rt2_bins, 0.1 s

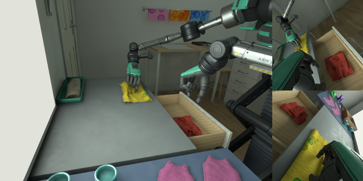R 538 -376 745, 15 0 -99, 1 100 0, 30, tips 15 16 124, 15 78 125, 6 44 74, -10 40 66, -22 39 59. L 386 -48 832, 0 0 -100, -11 99 0, 26, tips 15 -19 124, 15 -75 126, 7 -43 74, -10 -40 66, -22 -39 60. Base. Camera 731 447 1089, -22 -89 -39, -97 23 2

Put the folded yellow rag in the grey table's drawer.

0 128 128 127 128 128 128 174 128 128 128 128 128 128 128 128 128 128 128 128 128 128 128 128 128 128 128 128 128 186 128 128 128 128 128 128 128 128 128 128 128 128 128 128 128 128 128 128
